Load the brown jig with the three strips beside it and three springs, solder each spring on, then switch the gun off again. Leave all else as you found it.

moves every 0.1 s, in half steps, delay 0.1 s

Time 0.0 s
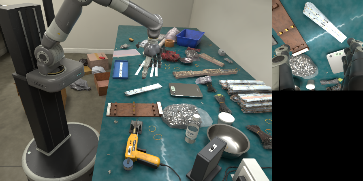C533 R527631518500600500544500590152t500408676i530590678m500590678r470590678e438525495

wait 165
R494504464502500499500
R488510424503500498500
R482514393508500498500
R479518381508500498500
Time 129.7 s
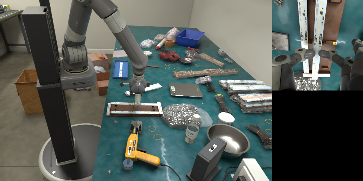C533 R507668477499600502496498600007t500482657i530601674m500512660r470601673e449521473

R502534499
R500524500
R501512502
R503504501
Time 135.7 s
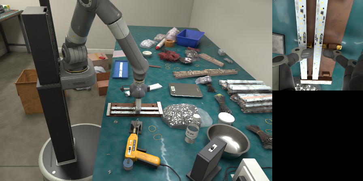C533 R508675477499600501494498600026t500474658i530625657m500523660r470625657e453525471

hold
hold
hold
hold
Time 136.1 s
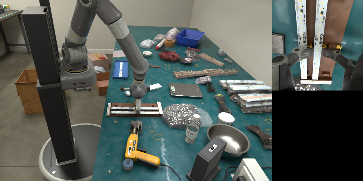C533 R508675477499600501494498600026t500474658i530625657m500523660r470625657e453525471

hold
hold
hold
hold
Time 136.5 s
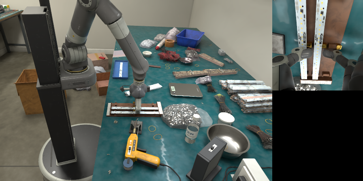C533 R508675477499600501494498600026t500474658i530625657m500523660r470625657e453525471

R502490499t500496502m500503500
R501472497t500495502
R501446497t500497500
R500424504t500499499
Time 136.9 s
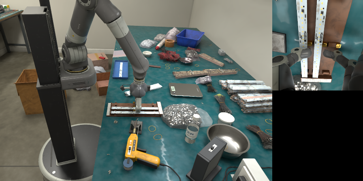C533 R508671476499600502494498600031t500471659i530625657m500525660r470625657e449522473

R501416518500506500500
R501422538500516500500
R503450576503530501500
R506478609504542503500
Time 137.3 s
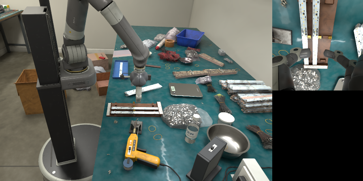C533 R509654482500600501503499600032t500471658i530625657m500526660r470625657e440514485

R506494625504548503500
R505500628503550501500e516496537
R505500628503552501500e520498532
R507500627503552501500e524500535
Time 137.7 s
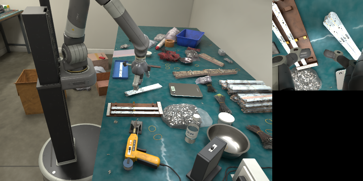C533 R510653510500600503539497592032t500471658i530625657m500526660r470625657e443513495

R506500630504550500500e527502536
R504500631504550500500e529506536
R505500628503550498500e530508538
R507502627503550498500
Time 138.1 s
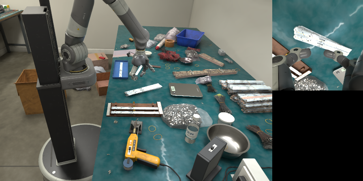C533 R511653538501600504572496570032t500471658i530625657m500526660r470625657e450514503

R505500628503550498500
R505500628503550498500
R505500628503552498500
R505500628503552498500
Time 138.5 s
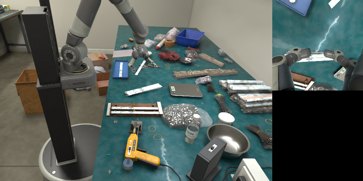C533 R512653566504600504593495537032t500471658i530625657m500526660r470625657e458517515

R505500628503550496500
R505500628503550496500
R505500628503550496500
R505504623503548496500e524536576
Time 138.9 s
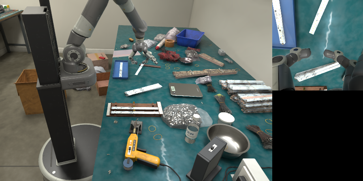C533 R514653594507600503600494498032t500471658i530625657m500526660r470625657e464523532

R503524604503542496500
R503546579502532499500
R503558542502516499500
R502556512
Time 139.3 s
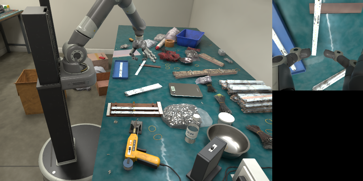C533 R514660615508600501595493470032t500471658i530625657m500526660r470625657e470533547

R501534497
hold
hold
hold
